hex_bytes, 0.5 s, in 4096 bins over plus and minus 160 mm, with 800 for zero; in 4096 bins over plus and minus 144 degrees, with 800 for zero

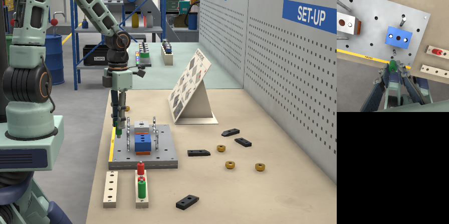R -164 492 1494, -1 100 -1, 56 0 -83, 21. Base. Camera 630, 0 29 96, 100 -1 0

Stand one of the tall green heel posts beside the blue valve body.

8017F49C8802803806ED3800800800
